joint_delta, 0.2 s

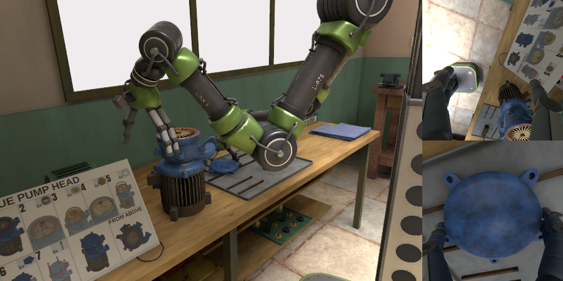R joints 1 23 58 39 -65 106, 628 -165 22, 0 0 -100, -48 -88 0, 126, tips 0 -86 139, 12 83 141, -12 84 140. L joints 43 26 117 30 -110 152, 474 510 370, 0 0 -100, 100 -7 0, 126, tips 0 75 145, 12 -74 147, -12 -74 147. Torso joints 656. Base. Camera 9 1025 592, 47 -83 -31, -88 -48 -4

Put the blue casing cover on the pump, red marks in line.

R534485520505474476500t500511505i500493503m500494503 B500500500
